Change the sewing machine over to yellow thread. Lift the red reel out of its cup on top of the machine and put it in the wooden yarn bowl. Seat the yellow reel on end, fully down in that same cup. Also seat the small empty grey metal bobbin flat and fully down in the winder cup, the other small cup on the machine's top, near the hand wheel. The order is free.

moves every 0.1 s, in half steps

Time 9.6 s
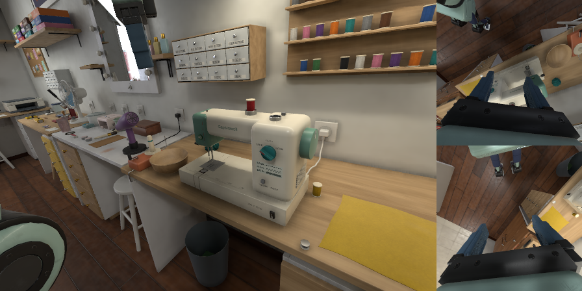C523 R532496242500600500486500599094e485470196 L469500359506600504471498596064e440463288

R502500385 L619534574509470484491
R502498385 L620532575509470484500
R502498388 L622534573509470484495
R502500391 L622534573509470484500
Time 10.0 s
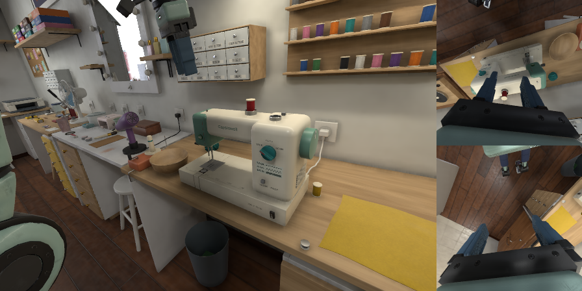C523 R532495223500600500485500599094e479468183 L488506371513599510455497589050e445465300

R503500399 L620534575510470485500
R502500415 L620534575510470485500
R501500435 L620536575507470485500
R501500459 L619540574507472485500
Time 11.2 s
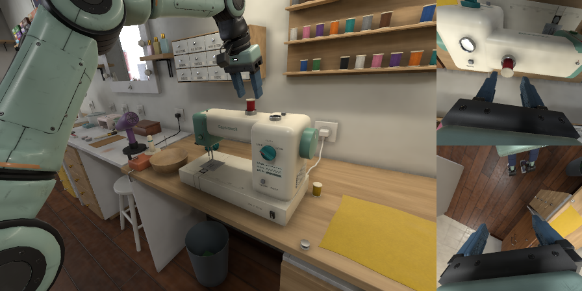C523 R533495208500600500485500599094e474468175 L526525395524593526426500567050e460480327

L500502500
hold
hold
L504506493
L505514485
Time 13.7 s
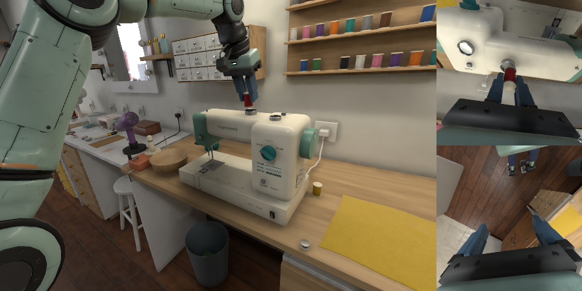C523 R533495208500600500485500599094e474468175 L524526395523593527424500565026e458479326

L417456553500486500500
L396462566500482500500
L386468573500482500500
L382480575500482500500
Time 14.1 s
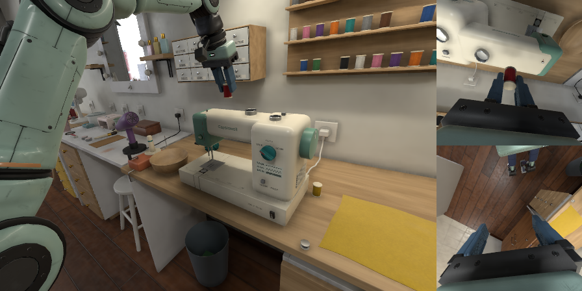C523 R533495208500600500485500599094e474468175 L508520405521593529418500558026e456478326

L379492575500482500500
L379508575500480500500e472514526
L381522574502480501500
L386544571502480501500
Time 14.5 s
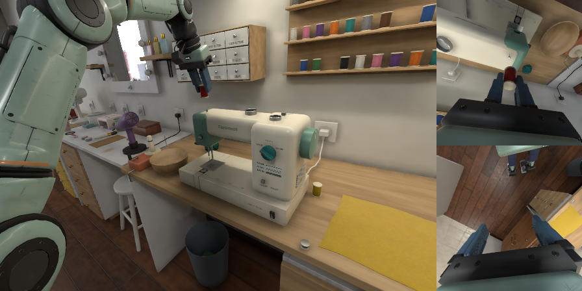C523 R533495208500600500485500599094e474468175 L489522417517593531412500548026e452480330

L390560566502480501500
L398578560500480500500
L405590555500480500500
L411600550500482500500
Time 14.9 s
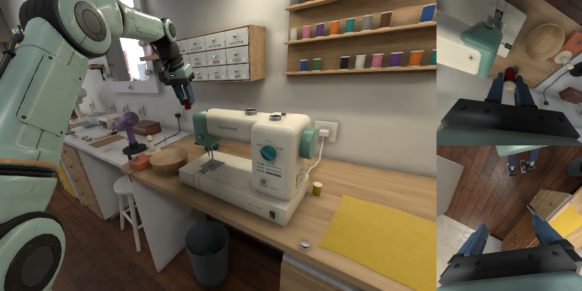C523 R533495208500600500485500599094e474468175 L474532426514593533408500540026e448483334

L415604546500482500500
L420608544500482500500
L422612541500480500500
L425614541502480501500
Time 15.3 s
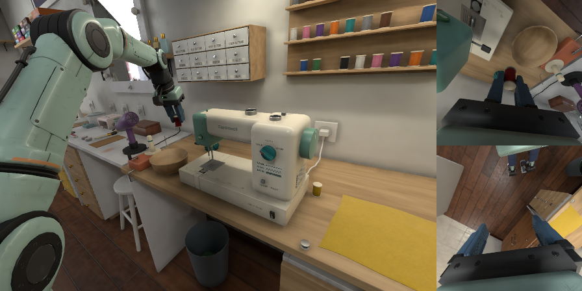C523 R533495208500600500485500599094e474468175 L459552434510593534404500529026e445488340

L426616539502480501500
L428616538500480500500
L432614536500482500500
L438602531500484500500
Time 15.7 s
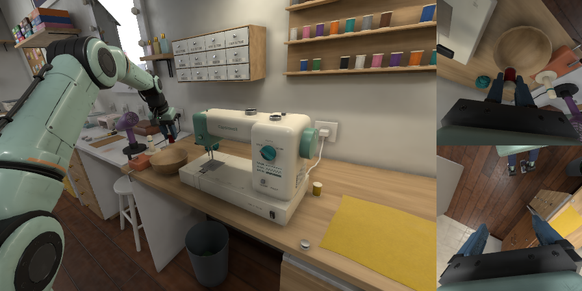C523 R533495208500600500485500599094e474468175 L448571441507594535402500518026e441496347

L449588525502486501500
L467568517502488501500
L482552508
L493530505
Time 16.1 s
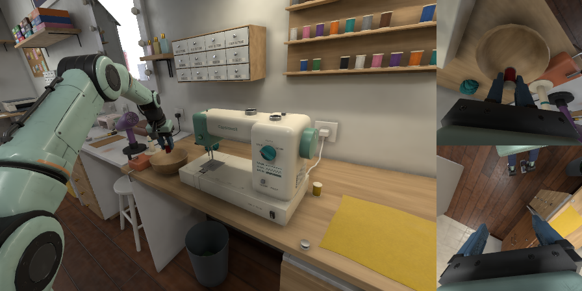C523 R533495208500600500485500599094e474468175 L442582443504593535401500512026e440503351

L497516500500498500500
L500504500
hold
hold
L499518502
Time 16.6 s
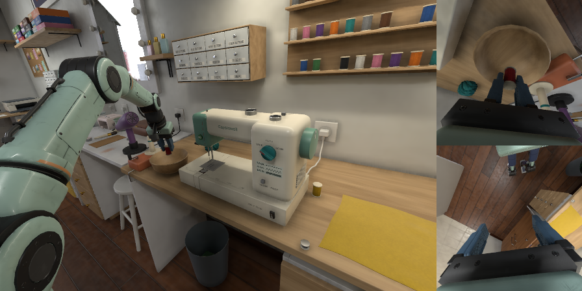C523 R533495208500600500485500599094e474468175 L442583443504593536401500511026e440503352

L499540502
L499562502e490528515
L500570500
L500562500
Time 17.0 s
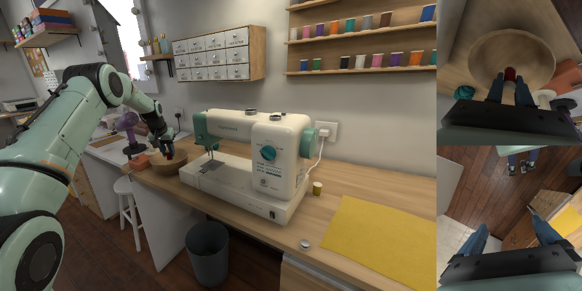C523 R533495208500600500485500599094e474468175 L442589444504593535401500512026e439507354

L500550500
L500536500
L500528500
hold
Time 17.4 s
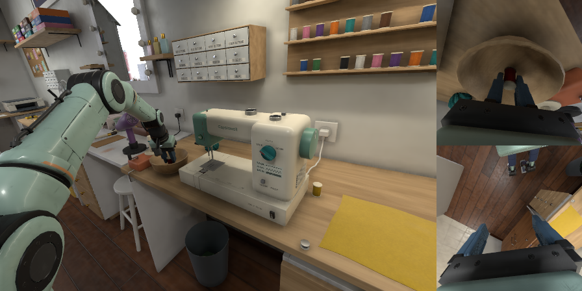C523 R533495208500600500485500599094e474468175 L442598444504593536401500511026e438510355

hold
hold
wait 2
L500504500500500500524
hold
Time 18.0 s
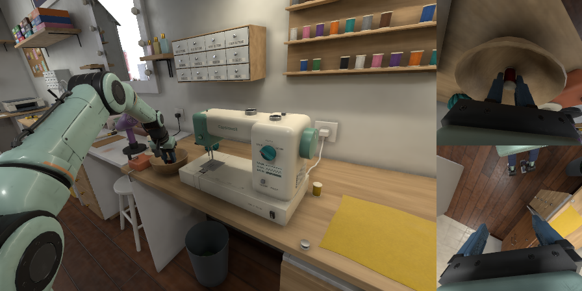C523 R533495208500600500485500599094e474468175 L442599444504593536401500511032e438511355

hold
L500500500
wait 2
R500494500 L503494500
R503478500e501478498 L506480500e513480500
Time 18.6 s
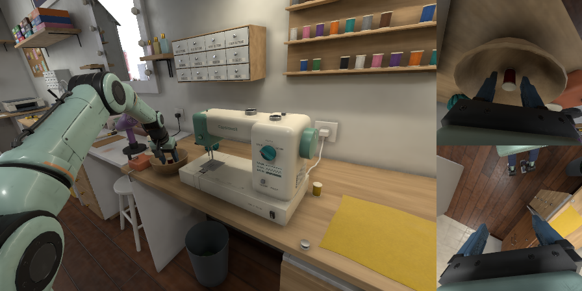C523 R533495208500600500486500599094e474468175 L442599444504593536401500511050e438511355

R503458500e501456496 L507460501500500497500e521458503
R506444500501500498500e501436493 L509446502e530440505
R507448501e498432490 L507446501e530438505
R502462501500500500500e496446489 L498460499e526452507
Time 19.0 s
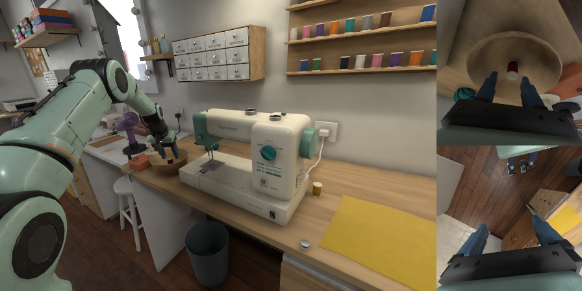C523 R534488208501600500486500599094e474460174 L443591444505593536401501511050e442503356

R494480500499500502500e495466493 L489478498500500503500
Re497486497
R494500498 L490500499
hold
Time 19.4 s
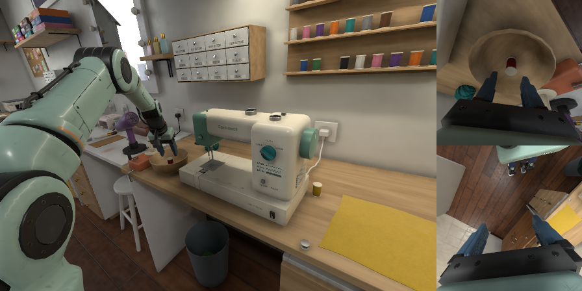C523 R533485208500600500486500599094e473456174 L442589444504593536401500512050e444499356

hold
hold
L504496498
L503484484
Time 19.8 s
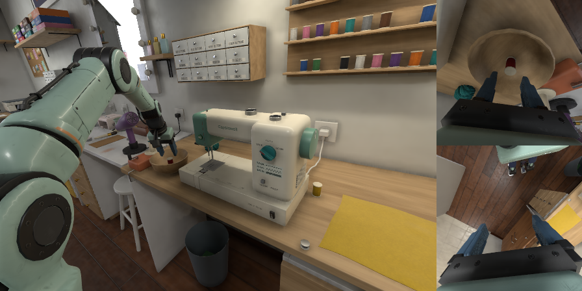C523 R533485208500600500485500599094e473456174 L442589444504593536401500512050e444499356

L502468467500498500500
L506442441501496498500
L510424421503494500497
L521416402503494500500
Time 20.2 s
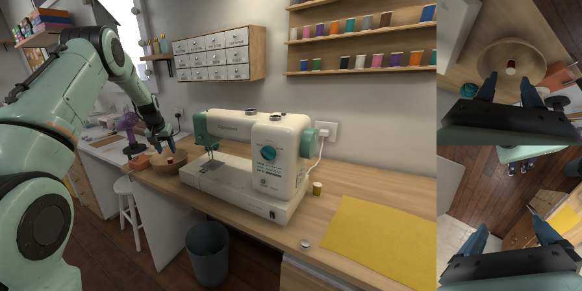C523 R533485208500600500485500599094e473456174 L443581436504593537400500510048e445488350

L535420390502494501500
L553436384502494501500
L572454383503492500500
L585472383503492500500
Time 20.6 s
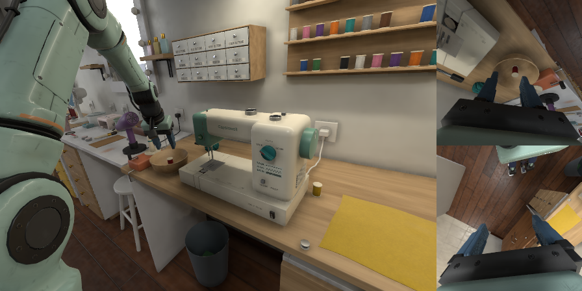C523 R533485208500600500486500599094e473456174 L450570418502592539400499506047e450471335

L597482385503492500497
L600490388503494500500
L604496392503494500500
L606500393503494500500
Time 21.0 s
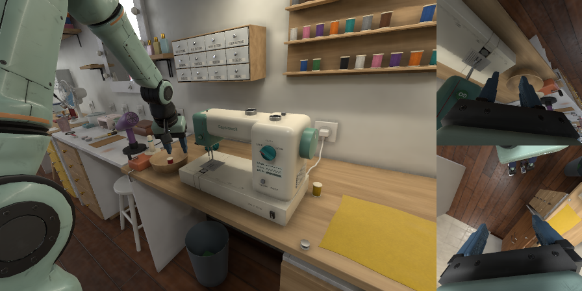C523 R533485208500600500485500599094e473456174 L465568400500591541400499502044e453463323

L607504394503492500500
L607506397503492500500
L607508397503492500500
L608508400503492500500
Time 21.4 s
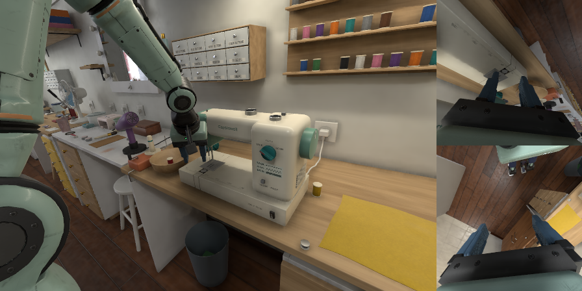C523 R533485208500600500485500599094e473456174 L483569383498591542400499498044e453460318

L609510399503492500497
L610512400504492498500
L610514400504492498500
L611516403503492500500
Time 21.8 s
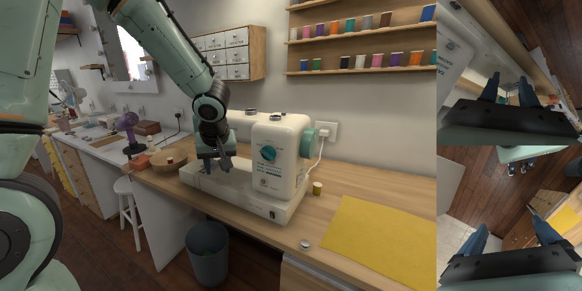C523 R533485208500600500485500599094e473456174 L500570366497590544400499494041e458461318

L611516403503492500500
L612516404504494501500e579534518
L615516404504494501500
L617518408503494500500
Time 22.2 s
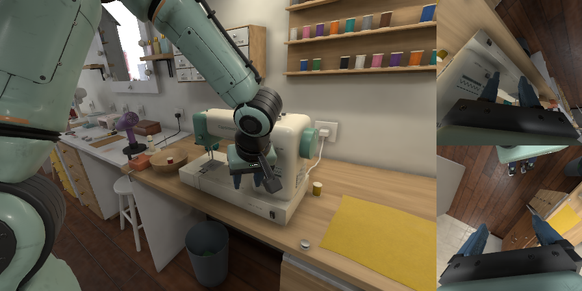C523 R533485208500600500486500599094e473456174 L518573351494589546400499490041e471466321

L618518409503492500500
L620520413503492500500
L624520417503494500500
L628522425503494500500
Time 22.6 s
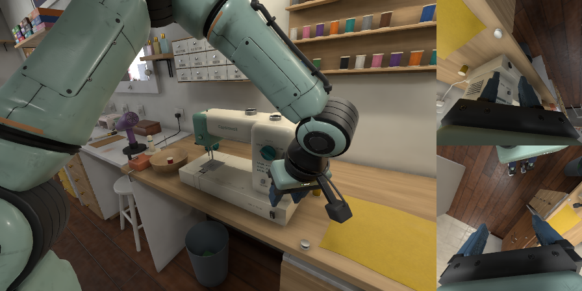C523 R533485208500600500485500599094e473456174 L538576337492588547401499486041e487475321

L632524437503494500500
L634528458504494498500
L634530486506494500500e596596475
L619532534506494500500
